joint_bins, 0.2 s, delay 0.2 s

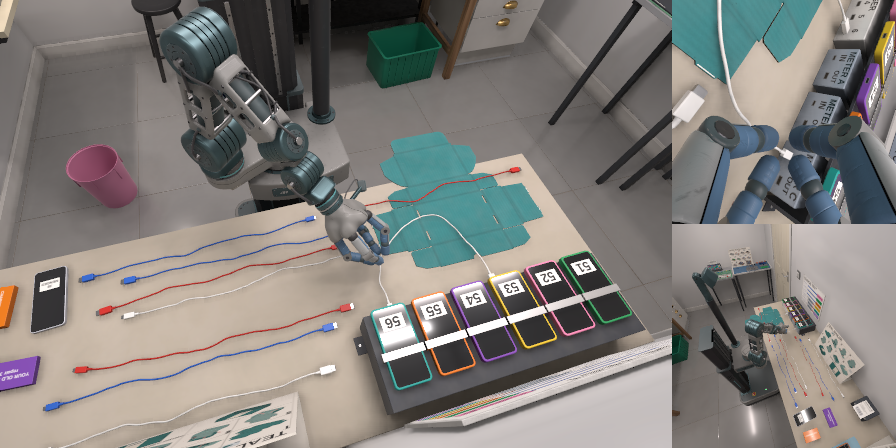R joints 66 -109 5 140 2 -15 47, 467 148 909, 59 50 -64, 80 -24 55, 20, tips 0 -20 158, 20 0 157, 0 19 158, -19 0 157. Torso joints 519. Base. Camera 779 -64 1668, -47 17 -86, 29 96 2

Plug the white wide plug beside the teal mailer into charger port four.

130 158 137 120 85 147 83 32 128 128 128 128 128 128 128 128 128 128 128 128 127 128 128 128
